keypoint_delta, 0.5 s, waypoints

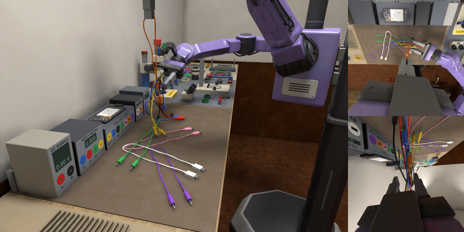R -51 231 921, -47 42 -78, 88 11 -47, 40. L -82 -11 878, 0 100 0, 42 0 91, 2. Base. Camera 412, 0 37 93, 100 0 0

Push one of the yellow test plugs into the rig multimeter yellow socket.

R500500499534503482464495520 L500500500498500496502500504 B500500500
